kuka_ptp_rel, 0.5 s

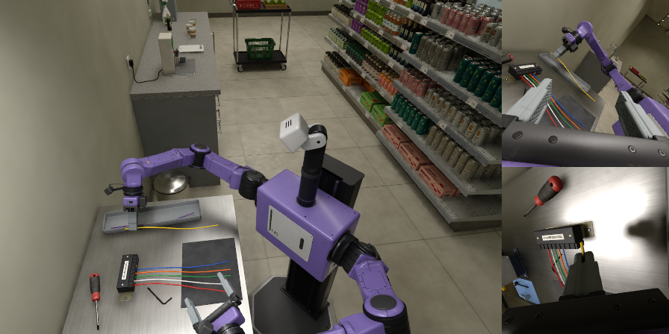R joints 104 86 96 98 76 101 21, 509 -424 134, 37 32 -87, -51 -72 -48, 3. L joints 129 36 50 83 56 -84 129, 513 30 271, -26 -96 -7, -89 21 40, 94. Torso joints 619. Base. Camera 741 411 1044, -55 -55 -63, -71 70 2

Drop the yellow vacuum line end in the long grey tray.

R: PTP_REL {A1 2.61, A2 -1.83, A3 -2.30, A4 -21.70, A5 -3.81, A6 7.11, A7 -23.55}
R: GRIP(0.0)
L: PTP_REL {A1 -0.02, A2 -0.06, A3 0.01, A4 -0.05, A5 0.01, A6 0.01, A7 0.01}
